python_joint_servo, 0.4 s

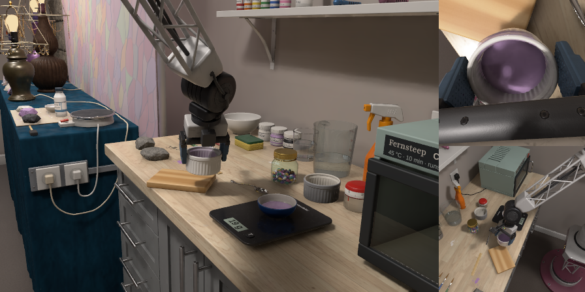R joints -34 1 18 112 22 35 124, 584 432 1011, 10 32 -94, 96 -28 0, 88. Camera 132 -453 1319, 47 84 -28, 87 -49 1
arm.servo_j([-0.597, 0.009, 0.322, 1.962, 0.382, 0.612, 2.159])
arm.gripper.move(0.088)

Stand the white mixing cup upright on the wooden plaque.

arm.servo_j([-0.687, 0.064, 0.329, 1.908, 0.401, 0.605, 2.147])
arm.gripper.move(0.079)
